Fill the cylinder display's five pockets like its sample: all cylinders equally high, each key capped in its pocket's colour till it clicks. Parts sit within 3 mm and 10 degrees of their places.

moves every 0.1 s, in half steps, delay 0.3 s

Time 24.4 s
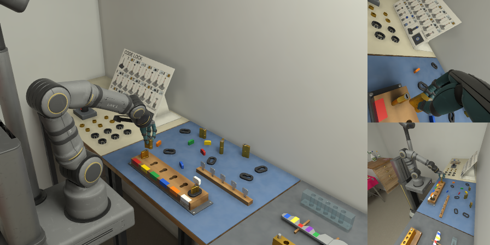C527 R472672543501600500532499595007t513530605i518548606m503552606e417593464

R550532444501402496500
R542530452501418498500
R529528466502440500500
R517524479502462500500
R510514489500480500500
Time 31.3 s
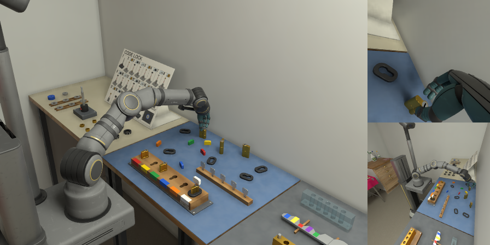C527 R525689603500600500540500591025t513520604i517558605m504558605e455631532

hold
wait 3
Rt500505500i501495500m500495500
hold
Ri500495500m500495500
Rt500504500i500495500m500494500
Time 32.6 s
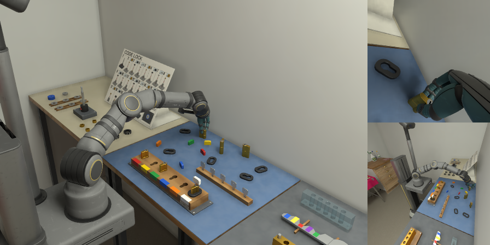C527 R526692602500600500541500591012t513526604i518551606m504551606e455632533

Rt500509498i500498498m500496499
Rt501513497i499497498m500495499
Rt501513496i499495498m500495498
R502492500
R502480500t500511497m500494498
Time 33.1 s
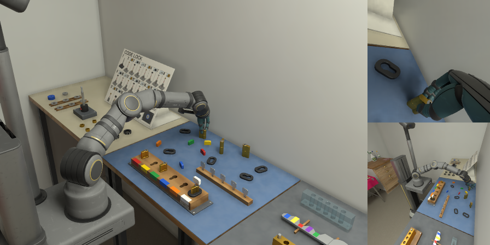C527 R526692602500600500541500591009t513526605i518546605m504549606e455632533

R500466492500498500500
R495456479500492500500i500494497m500494497e486472493
R490452453500484500500
R485454423502476500500
R478460396502466500500
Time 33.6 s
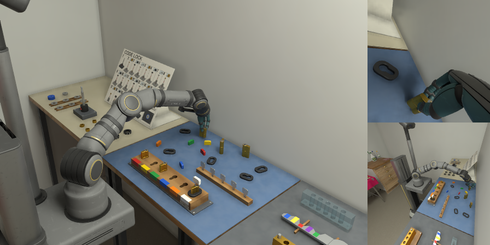C527 R526690602500600500541500591007t514528604i517546605m503549606e455631532

R473470377500460498500
R471476369500456498500
R470484365500456500500e494442442
R472488365500456500500
R472490365498456500500
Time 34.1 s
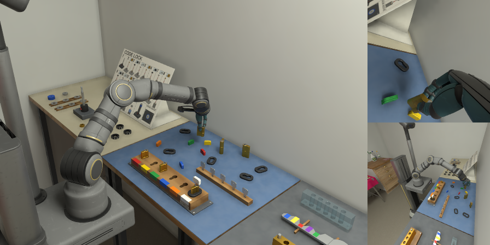C527 R522680585501600501521499598007t514528605i518546605m503549605e451615524

R472492365498456500500
R472496365498456500500t499511497i499495499
R472498365500456500500
R472500365500456500500e510486465
R474502364500456500500
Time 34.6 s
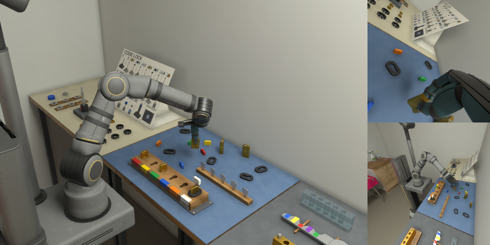C527 R515678554502600502487499599007t514528605i518546605m503549605e449604511

R474504364498454500500
R474506372498458500500
R478506388499462502500
R482508412499470502500
R489510439498480500500
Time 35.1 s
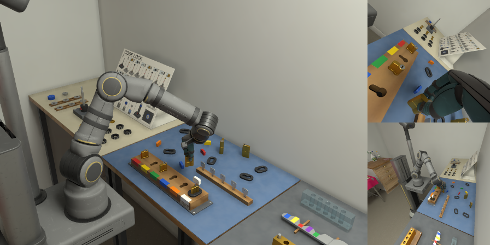C527 R508678521502600503450498587007t513528605i517546605m503549605e452599500

R493512465498488500500
R498512484t498511496i500495498m501494497
R500510494
hold
hold
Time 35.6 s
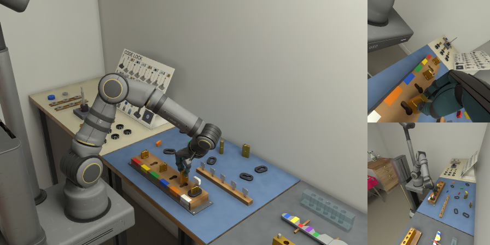C527 R504680505501600504435498576007t513528605i517546605m503549605e454600498

hold
hold
hold
hold
hold
hold
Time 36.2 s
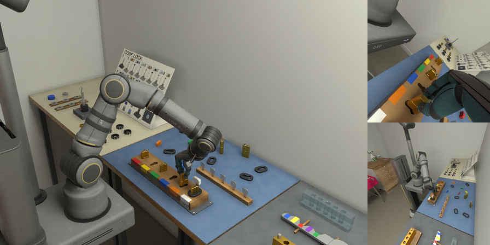C527 R504681504501600503435498576007t512528605i517546605m503549605e455600498

R499500502500502500500
R497504503496508501500
R497508503496510499500
R498510500496506499500e498502509
R500510500
R500510500
R502508500
R502508500
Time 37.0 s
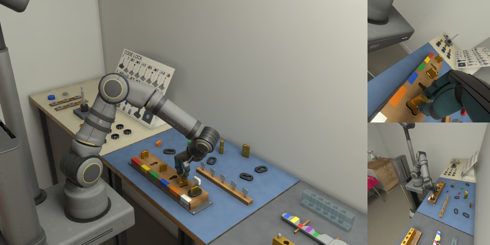C527 R503683505501600501438500579007t512528605i517546605m503549605e454600499

R502510500
R500510502
R500510500
R500510500t500511497i500497499m500493497
R500508500
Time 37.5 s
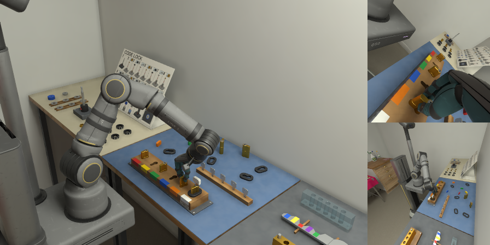C527 R504686505501600501438500579007t512528605i517546605m503549605e455601500

hold
hold
R500498500
hold
hold
hold
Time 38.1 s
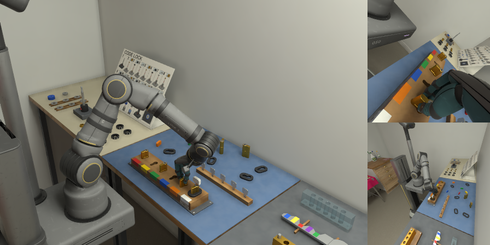C527 R504687505501600501438500579007t512527605i517546605m503549605e456601501

R500500500t500507498i500498499m501496498
Rt500501500i500499500m500499500
Rt500499500i500501500m500501500
Rt500499500i500502500m500501500
Rt500498500i500503500m500502500
Rt500498500i500503500m500503500
Rt500493499i500509500m500507499
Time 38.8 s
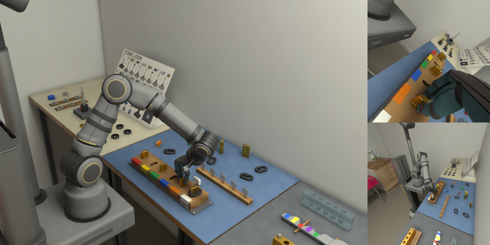C527 R503687505501600501438500579010t512526605i517546605m503550606e456601500

Rt500494499i500509500
R502500500t500497500m500505500
hold
R502494500
R500482500i500501500
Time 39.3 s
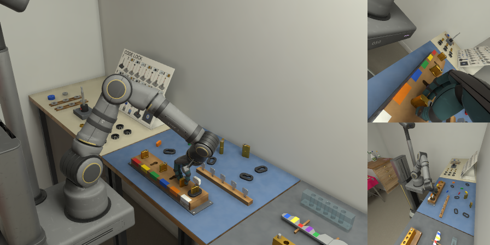C527 R503687505501600501438500579024t512520604i518556605m503557605e456601500

R500470500
R500460500
R505460503502502500500
R514466513502508500500
R528474528503518495500
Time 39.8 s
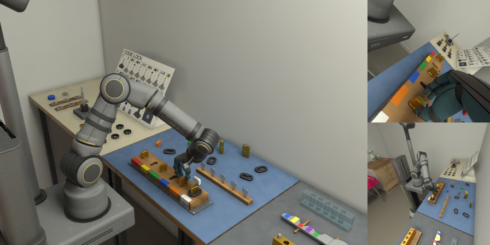C527 R504683505501600501438500579025t512520605i518558605m503558605e454600499

R550482549506532490500
R569488569509546485500
R583492584510554481500e499508521
R591496590509560479500e497510528
R594500596507562478500e496510532
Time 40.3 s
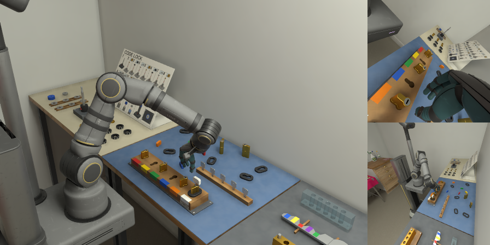C527 R510677511505600503450500587025t512520605i518558605m503558605e452599498

R594502596504562476500e497512536
R595504598502562475500e494518543
R595506598500562475500e497528552
R595508598498564476500e500542564
R597508597496564474500e503558578
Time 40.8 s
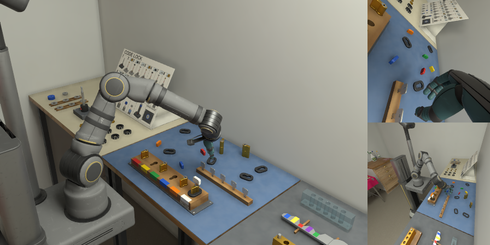C527 R531677532523597501495501600025t512520605i518558605m503558605e452601504

R597508599494562475500e508582589
R594508596492560477500e515606593
R584510588491552480500e523622581
R566514574492542484500
R546518552495530487500
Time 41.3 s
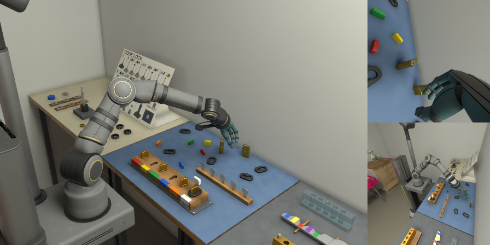C527 R556678555536591480547501588025t512520605i518558605m503558605e454618524

R528520530496518491500
R514520513
R505518503500502498500
hold
Rm501502500
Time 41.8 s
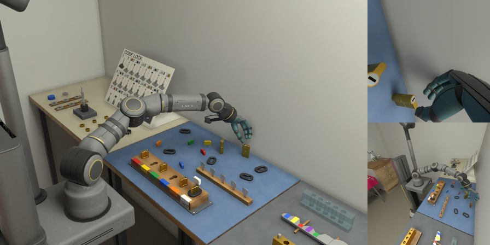C527 R566682566538587467566500575025t512520605i518558605m503557605e460637532

Rm501503500
hold
Rm500504500
R502506500m500505501
R500514500
R500524500m500505501
R502530500m500505501
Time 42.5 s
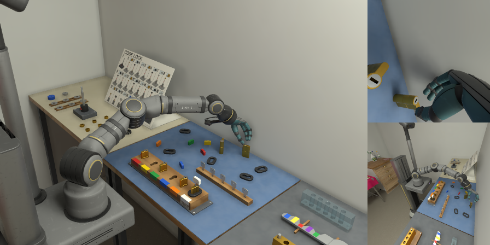C527 R566683566538587468566499575024t512520605i518558605m504556605e460637532

R502530500
R502526500
R502520500m500504500
hold
hold
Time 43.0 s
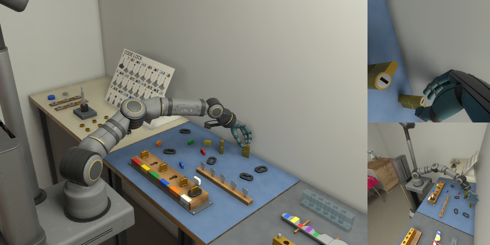C527 R566687566538587468566499575025t512520605i518558605m504558606e460638532

hold
Rt500503500i500499500m500501500
Rt500506500i500495500m500496500
Rt500506500m500495500
Rt500506500i500495500m500495500
Rt500506500i500495500m500495500
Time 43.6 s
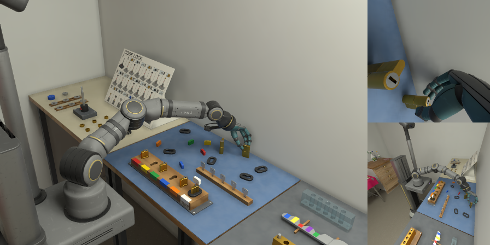C527 R566690566538587468566499575024t512521605i518558605m503558605e460639533

Rt500506500i500495500m500495500
Rt500501499i500500499m500495500
Rt501505498i500497499m500499499
Rt501510497i500495499m500499499
Rt501513496i500493498m500499498
